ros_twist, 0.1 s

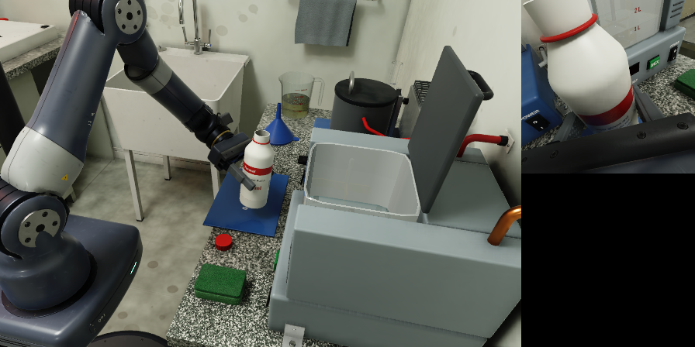R 399 319 123, 81 -43 -40, -42 -90 11, 65. Camera 523 -347 646, -14 79 -60, 98 20 3

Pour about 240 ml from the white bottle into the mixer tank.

twist: {linear: {x: 0.060, y: -0.140, z: 0.180}, angular: {x: -0.44, y: 0.33, z: -0.27}}
gripper: {position: 0.055}
